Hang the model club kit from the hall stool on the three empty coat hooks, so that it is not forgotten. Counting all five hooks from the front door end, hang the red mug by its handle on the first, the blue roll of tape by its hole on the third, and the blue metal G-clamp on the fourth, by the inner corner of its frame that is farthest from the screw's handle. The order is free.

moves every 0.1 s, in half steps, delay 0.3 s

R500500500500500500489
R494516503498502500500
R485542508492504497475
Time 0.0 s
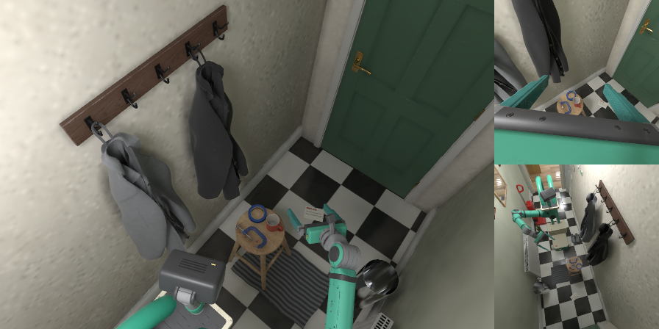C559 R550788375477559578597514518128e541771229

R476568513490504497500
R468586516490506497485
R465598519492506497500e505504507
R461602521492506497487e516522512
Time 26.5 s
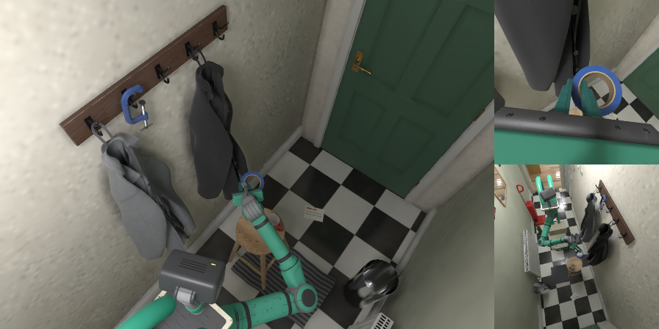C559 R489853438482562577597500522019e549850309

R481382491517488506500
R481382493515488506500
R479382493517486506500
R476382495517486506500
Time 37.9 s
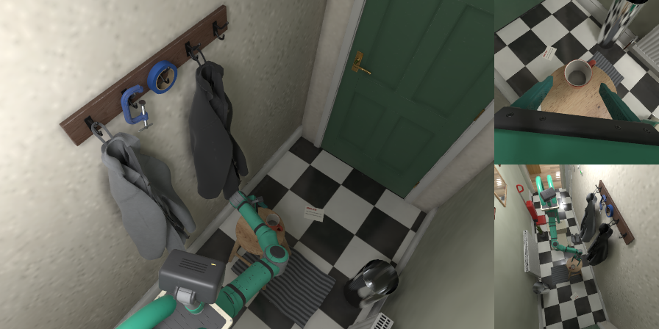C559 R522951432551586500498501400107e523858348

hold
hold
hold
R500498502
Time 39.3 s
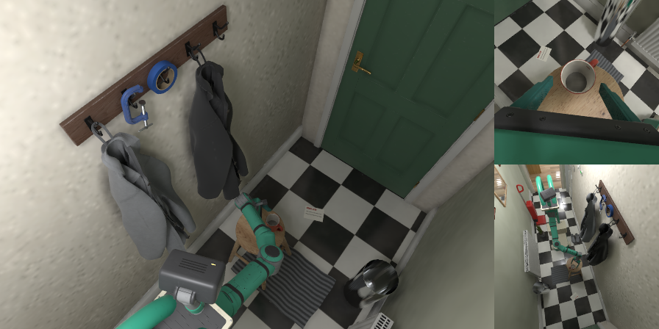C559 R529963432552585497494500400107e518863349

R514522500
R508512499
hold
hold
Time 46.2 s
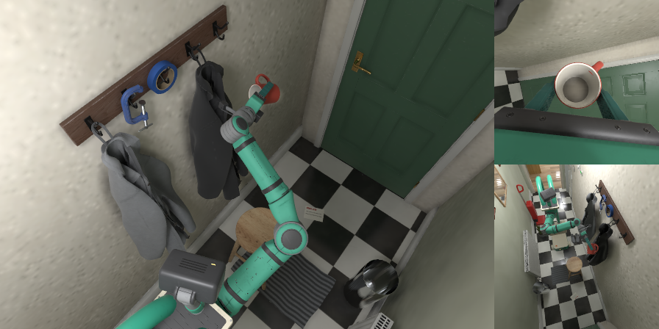C559 R512739479535530589542410513079e529765344

R464390543515476478500e455482534
R462398543515478482500e445490545
R460410541514480484500e442486540
R465424534512484486500
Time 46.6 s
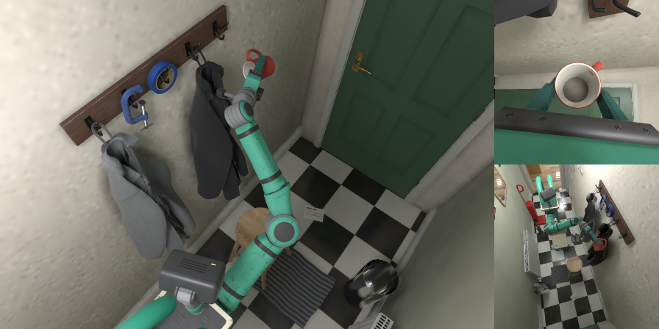C559 R506716489520518596525404513079e520762351

R470440524510490489500
R482466514507494495500
R493488505
hold
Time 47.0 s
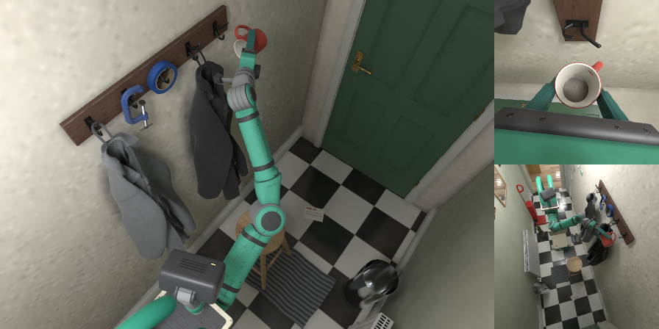C559 R498698497508508599513401507079e509757358

hold
R488496514502498500500
R474494529504496501500
R467500534506498501500
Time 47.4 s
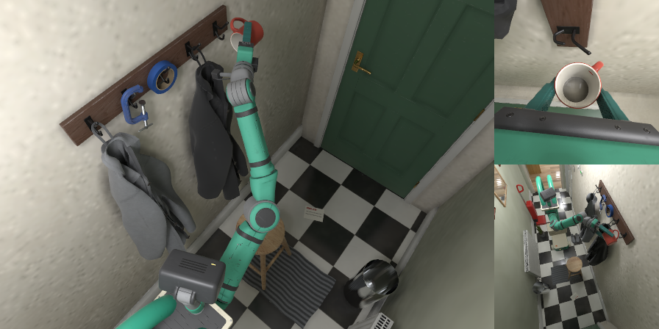C559 R497695498506506600511401506079e508757358

R472508526506498501500
R477516519
R482518512
R484520510500500500500
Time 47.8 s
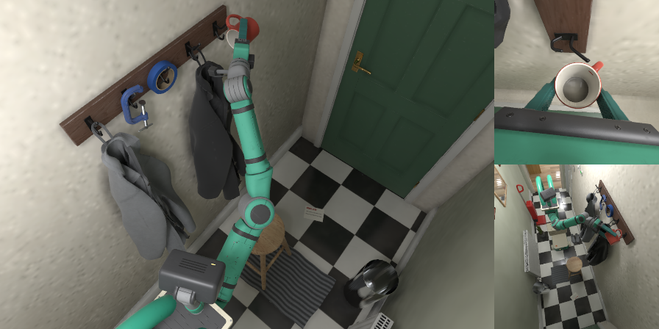C559 R492695503505504600512401503079e503758362

R486520510
R488520511
R487520508
R489522507
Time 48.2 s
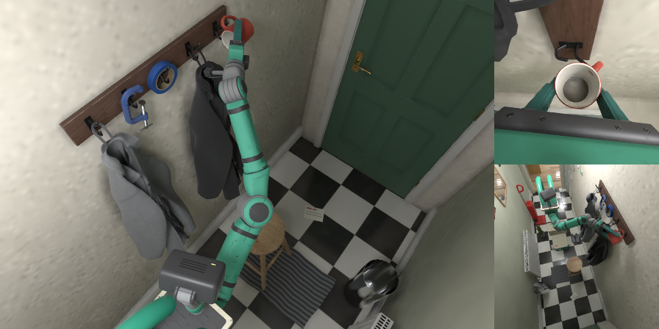C559 R488700506504503600512401503079e503760363

R492524503
R494522503
R495516503
R498508502
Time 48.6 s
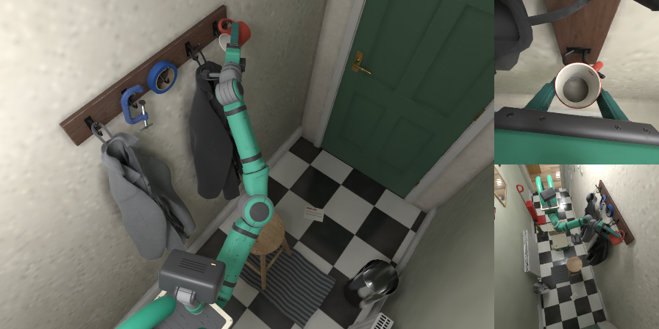C559 R485705508504503600512401503079e504763364

hold
hold
hold
R500500500500500500521
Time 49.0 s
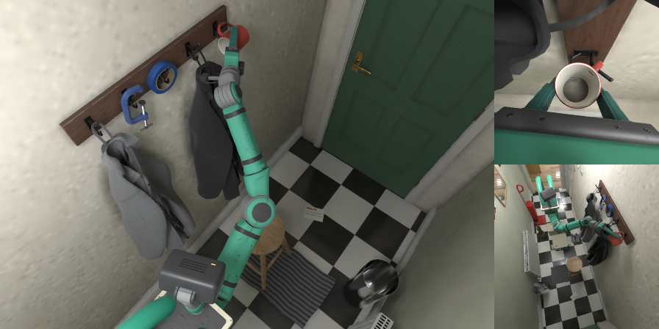C559 R484708508504503600512401503079e505764364

hold
hold
hold
R499500492
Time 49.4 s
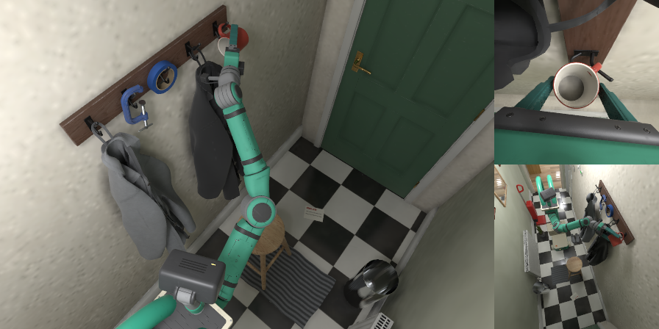C559 R484708508504503600512401503100e505764364

R499500478
R499498462e533510482
R499498447
R499498433500500500503
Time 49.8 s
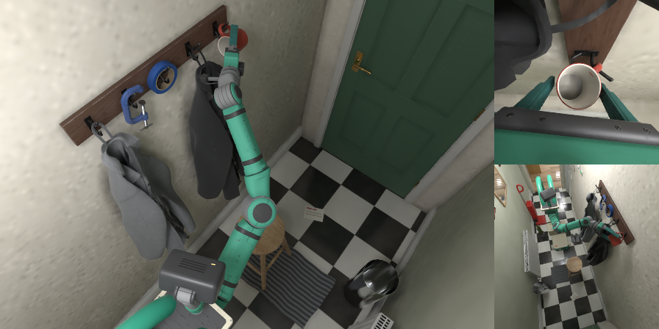C559 R484708506504503600512401503100e507765363

R501498421
R503502418498500502506
R506504414
R510506415500498500511
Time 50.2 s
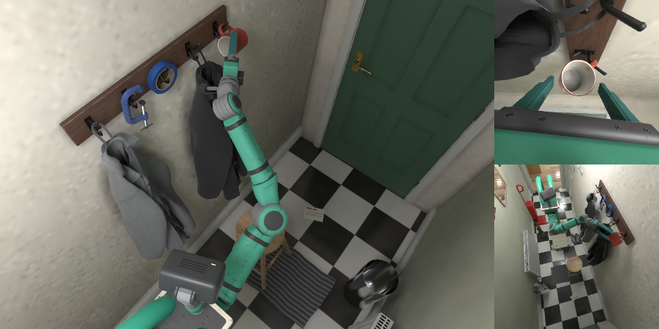C559 R484707493504503600512401502103e518766356

R515508419
R518512432498500500508
R516510444e533512466
R511508463
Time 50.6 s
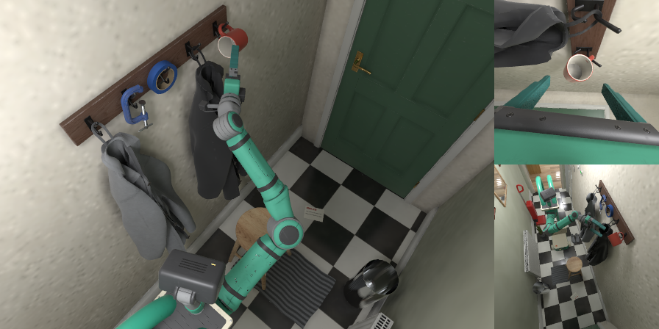C559 R486709475504503600512401502120e530768345

R506504483
hold
hold
hold
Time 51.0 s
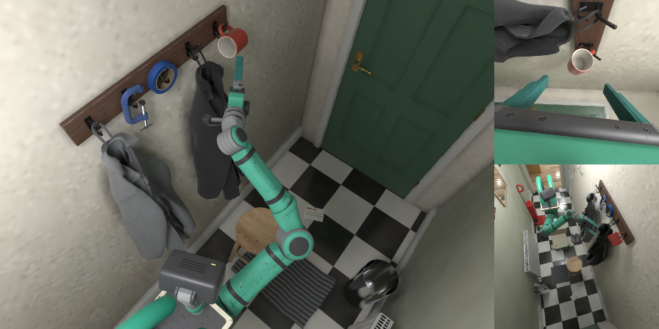C559 R489710466504503600512401503128e535770340

hold
hold
hold
hold
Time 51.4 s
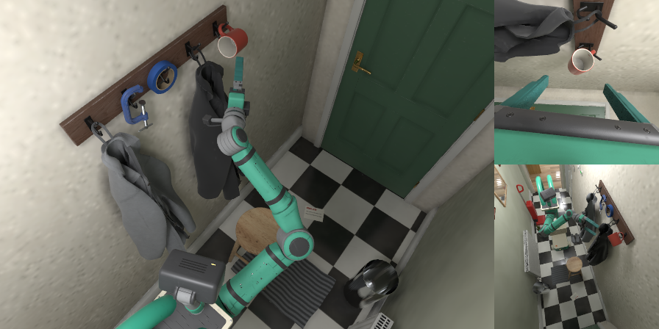C559 R489710466504504600512401503128e535770339

hold
hold
hold
hold
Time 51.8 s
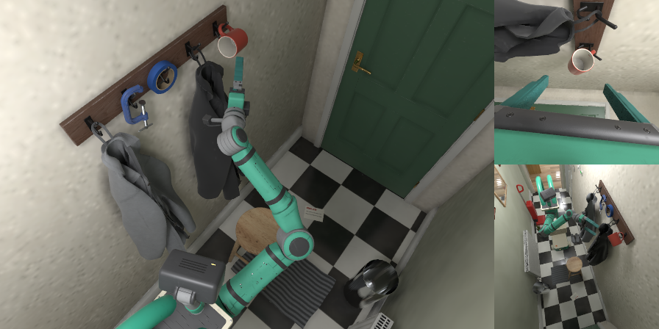C559 R489710466504504600512401503128e535770339

done
